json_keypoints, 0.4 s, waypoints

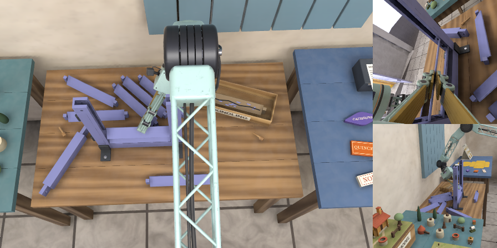R 740 38 149, -52 61 -60, 69 -12 -72, 5. Camera 215 -14 1428, 36 -8 -93, -22 -98 0
{"arm": {"points": [801.9, -35.2, 220.5, 731.0, 39.7, 157.8, 748.1, 36.8, 140.0]}}

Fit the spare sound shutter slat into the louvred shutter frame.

{"arm": {"points": [801.0, -34.7, 205.5, 732.7, 39.6, 139.8, 746.6, 37.1, 125.5]}}
